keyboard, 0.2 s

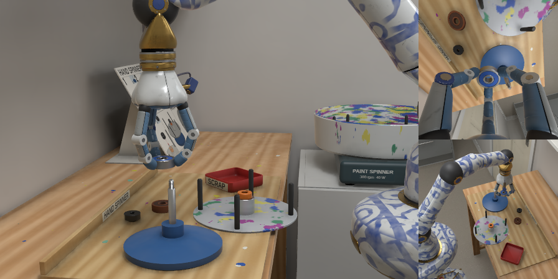R -84 204 844, 0 100 -1, 44 -1 -90, 37, tips 0 -26 145, 24 14 145, -22 13 145. Camera 351, 0 20 98, 100 2 0

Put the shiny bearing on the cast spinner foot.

> d13 r8 s39 q1 x15
